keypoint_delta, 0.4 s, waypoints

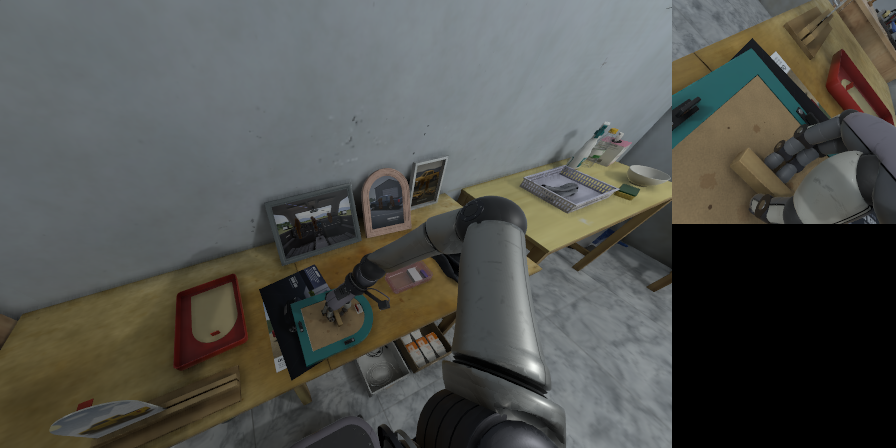R 2 653 292, -5 100 -4, -94 -6 -34, 19, tips 12 23 104, 20 56 106, 5 54 105, -9 36 47. Base. Head -22 44. Camera 683, 0 69 72, 100 0 0

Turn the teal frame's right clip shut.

R502478494495499500506500499t501502500i500497499m500499500r501498508 B500500500 E501500
